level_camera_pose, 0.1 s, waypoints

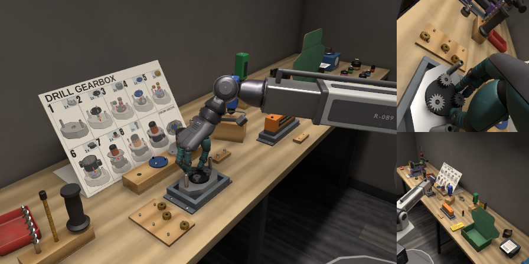R -17 510 736, -4 100 1, -80 -2 -60, 26, tips 15 26 122, 24 68 123, 6 68 123, -8 29 71, -18 31 63. Base. Camera 575, 0 48 88, 100 1 0
R496627434496600501420498440026t500500500i500500500m500500500r500500500l500500500 B500500500

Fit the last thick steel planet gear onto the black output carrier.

R496625434496600500420497440028t500498500i500501500r499501503l500501506
